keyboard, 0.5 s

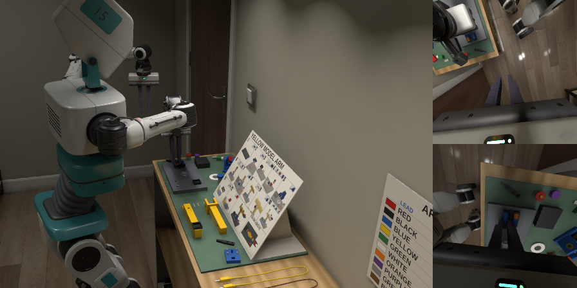R -150 853 1736, 5 98 -17, 96 0 29, 13. L -302 679 1902, 0 100 0, -99 0 -14, 18. Base. Camera 1706, 1 40 91, 100 -3 0

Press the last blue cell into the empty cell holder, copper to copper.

R> d1 r4 z15
